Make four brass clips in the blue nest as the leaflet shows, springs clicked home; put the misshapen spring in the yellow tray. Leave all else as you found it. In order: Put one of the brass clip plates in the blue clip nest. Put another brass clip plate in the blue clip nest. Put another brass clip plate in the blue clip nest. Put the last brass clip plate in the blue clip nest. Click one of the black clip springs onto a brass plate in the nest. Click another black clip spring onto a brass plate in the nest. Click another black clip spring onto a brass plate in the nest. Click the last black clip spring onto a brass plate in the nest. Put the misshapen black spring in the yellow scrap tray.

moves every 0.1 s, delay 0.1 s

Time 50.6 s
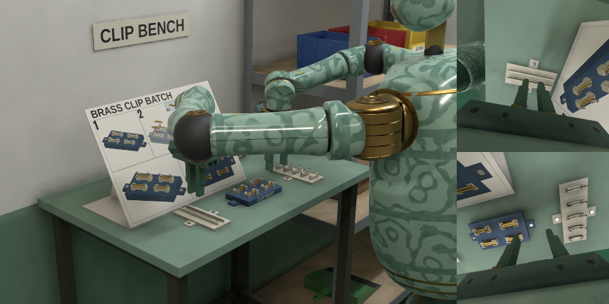C519 R537646650498600500568502573053e607575674 L481644593498600499427499569018e486584520

R537502526
R531504522
R524506517
R514509509
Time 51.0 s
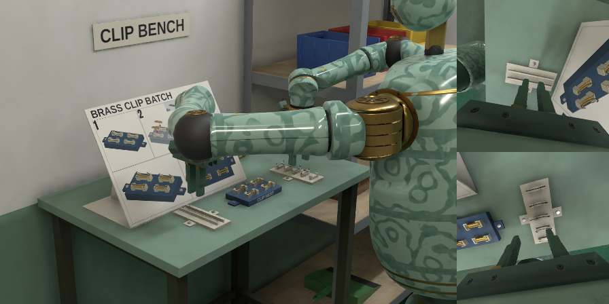C519 R552648660498600500568502573053e621575680 L481644593498600499427499569018e486584520

R506511503
R502507500
hold
hold
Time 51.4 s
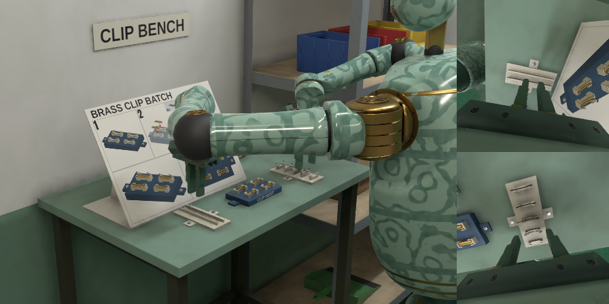C519 R554651662499600500568501573053e622576681 L481644593498600499427499569018e486584520

hold
R500505500
R500510501
R501509500
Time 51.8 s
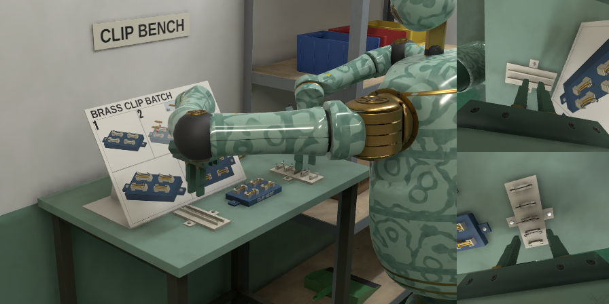C519 R554654662499600500568501573053e622577681 L481644593498600499427499569018e486584520

R500506500
hold
hold
R501499499500499500500
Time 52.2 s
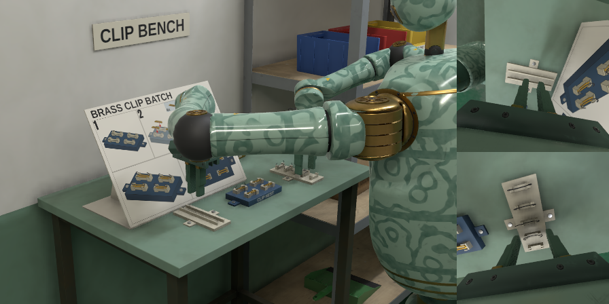C519 R554655662499600500568501573053e621578680 L481644593498600499427499569018e486584520

hold
hold
R500500500500500500486
hold
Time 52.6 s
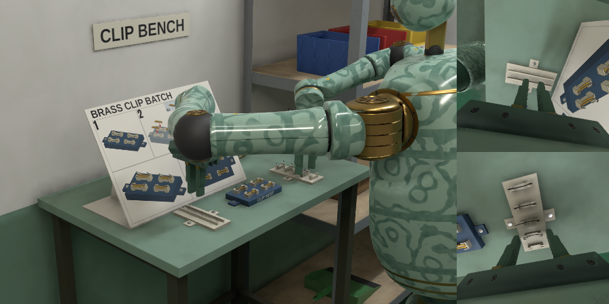C519 R554655662499600500567501574051e621578680 L481644593498600499427499569018e486584520

hold
hold
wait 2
R501493500500500500490
R500487499
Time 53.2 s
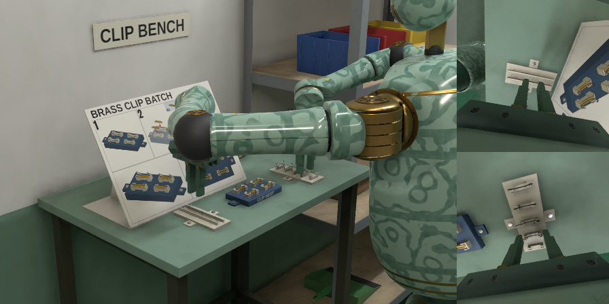C519 R554654662499600500567501574040e621578681 L481644593498600499427499569018e486584520

R493481495
R484478491
R473483484
R464491478
